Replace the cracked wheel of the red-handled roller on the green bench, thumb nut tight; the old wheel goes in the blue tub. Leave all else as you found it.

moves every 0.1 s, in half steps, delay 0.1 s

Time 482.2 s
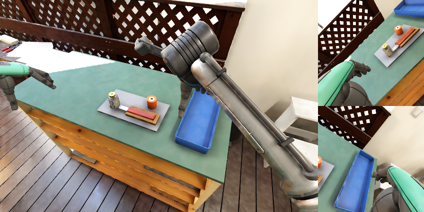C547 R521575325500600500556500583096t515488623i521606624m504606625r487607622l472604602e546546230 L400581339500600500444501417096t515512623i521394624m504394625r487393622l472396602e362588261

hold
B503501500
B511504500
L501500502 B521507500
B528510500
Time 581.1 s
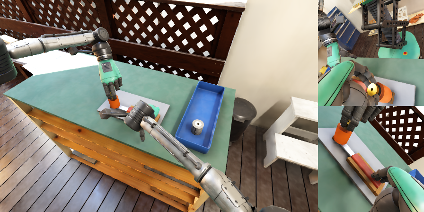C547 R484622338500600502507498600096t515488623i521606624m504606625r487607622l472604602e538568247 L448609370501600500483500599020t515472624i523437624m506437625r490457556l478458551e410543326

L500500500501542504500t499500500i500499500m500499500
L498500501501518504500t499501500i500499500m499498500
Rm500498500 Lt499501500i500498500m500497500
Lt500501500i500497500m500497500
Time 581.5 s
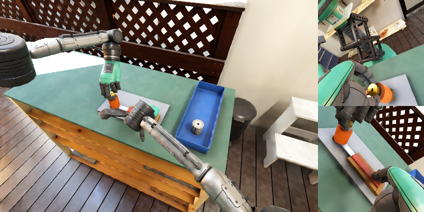C547 R484622338500600502507498600096t515488623i521606624m504606625r487607622l472604602e538568247 L448609370500600500511500599024t515474625i523435625m505435625r490457556l478458551e414543326

Lt500504499i500494500m500493500r500501502l500501501
Lr500503503l500501503
Rm500498501 Lt500503500m501496500r500502507l500501503
L501500502500490500500l501501505
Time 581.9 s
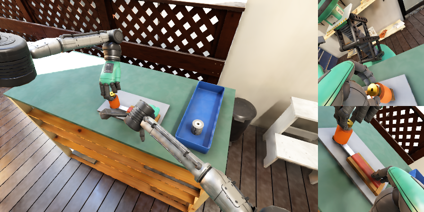C547 R484623338500600502507498600096t515488623i521606624m504606625r487607622l472604602e538568247 L448609370500600500511500599034t515478624i524430625m505429625r490459558l478460553e414543326

L501500502500450500500i500499501r500500503e467496501
L500502500500408500500r500500502l500500503
Rm500497502 L498502501502386499500r500500502l500500502
L498498501502382499500e373490484
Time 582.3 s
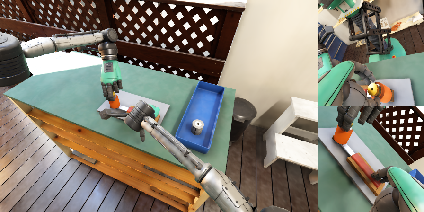C547 R485623338500600502507498600096t515488623i521606624m504607625r487607622l472604602e538568247 L448609370499600500468500595035t515479624i524428626m506428625r490459563l478460557e401543326

L500498500501382497500r500500502l500500501
L502498499501382497500l500500501
L499500498501382497500e386482456
L500498500501386497500
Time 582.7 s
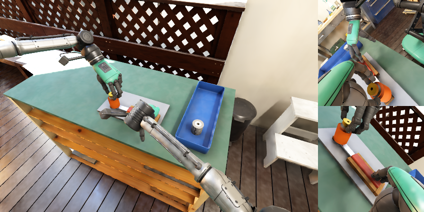C547 R484622338500600502507498600096t515488623i521606624m504606626r487607622l472604602e538568247 L448609370499600500408498540035t515479624i524428626m506428625r490459566l478460559e377540318

Rm501498501 L502498499501398497500l501501501
L502498499501408497500
Rm501498500 L502500499502416499500
L502498499502420499500
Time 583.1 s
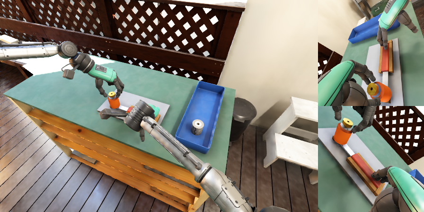C547 R484622338500600502507498600096t515488623i521606624m504606626r487607622l472604602e538568247 L448609370499600500405499470035t515479624i524428626m506428625r490459566l479461560e365538311

L502498499499424498500
Rm500498501 L503498501499424498500
L501500502500420500500
L501500504503418501500
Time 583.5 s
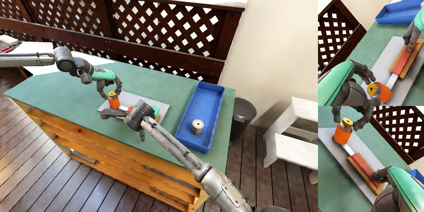C547 R485622338500600502507498600096t515488623i521606624m504606625r487607622l472604602e538568247 L448609370500600499434499425035t515479624i524428626m506428625r490459566l479461560e363538309

L501500504503410501500
L501500504502396499500
L501500504502386499500
L501500504501384502500e585504548
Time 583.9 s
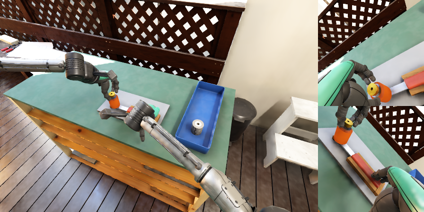C547 R484622338500600502507498600096t515488623i521606624m504606625r487607622l472604602e538568247 L448609370501600500496500400035t515479624i524428626m506428625r490459566l479461560e372539315

L501500502499382503500
L501498502501382502500e606504541
L500502500499382503500
L500500500499382503500
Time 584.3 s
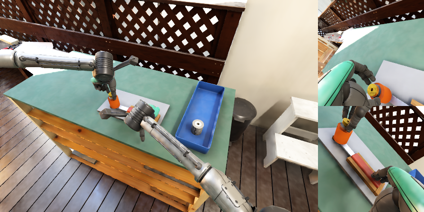C547 R484622338500600502507498600096t515488623i521606624m504606625r487607622l472604602e537568247 L448609371501600501571500430035t515479624i524428626m506428625r490459566l479461560e391541324

L499502498499400503500t500495500i500506500m500505500e577518513
L501500497499434503500
L500498500498466501500t500495500i500506500m500505500
L500500500t500496500i500506500m500505500
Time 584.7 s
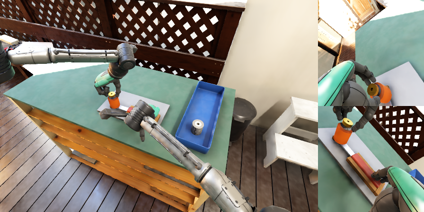C547 R485622338500600502507498600096t515488623i521606624m504606625r487607622l472604602e538568247 L448609370500600501599500483027t515475624i524434626m506432625r490459566l479461560e402543326

Lt500496500i500506500m500505500
Lt500499500i500502500m500501500
Lt500495499i499503499m500502499l500500499
Rm500498501 Lt501490497i499506498m500505498r500500497l500500498
Lt501486496i499508497m499507497l501500497
